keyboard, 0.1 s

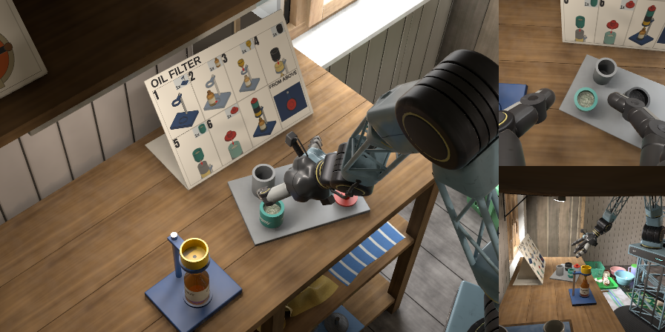R 81 1278 1002, -46 75 48, 74 2 68, 69, tips 0 -47 176, 30 125 156, 0 45 178, -30 125 157. Camera 1480, 1 77 63, 100 -1 0

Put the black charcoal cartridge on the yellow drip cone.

> d14 f11 w15 e2
